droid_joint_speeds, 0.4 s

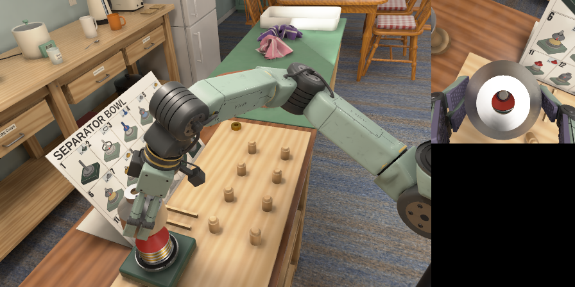R joints 28 111 -70 96 -86 89 -132, 753 240 188, 42 18 -89, 41 -91 0, 90. Torso joints 591. Base. Camera 418 532 648, 37 -70 -61, -91 -40 -9

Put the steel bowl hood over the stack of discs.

[0.04, -0.16, -0.12, 0.20, -0.16, -0.11, 0.11, 0.35, -0.004, 0.000, 0.000, 0.000]
